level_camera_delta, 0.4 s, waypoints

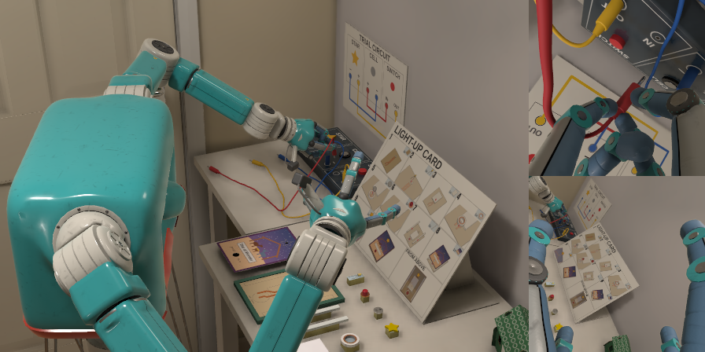R 123 728 1199, 30 11 95, 94 12 -31, 126, tips 0 -73 123, 72 0 123, 0 72 123, -72 0 123. L 149 1041 1986, 82 47 31, -48 87 -5, 0, tips 0 25 123, 9 0 125, 0 17 79, -7 0 124. Base. Camera 1159, -1 50 87, 100 2 0

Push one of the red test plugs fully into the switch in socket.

R500500500 L505528501490492500500t500500500i490500495m500500501r510500495
